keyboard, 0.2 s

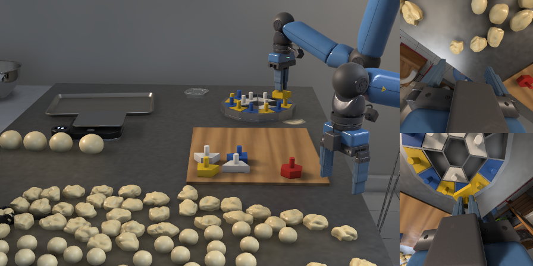R 287 531 2027, 0 100 0, 73 0 68, 14. L 312 523 1189, 0 100 0, -47 0 88, 94. Base. Camera 644, 0 33 94, 100 0 0

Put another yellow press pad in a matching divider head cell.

R> d2 w50 e4 x7
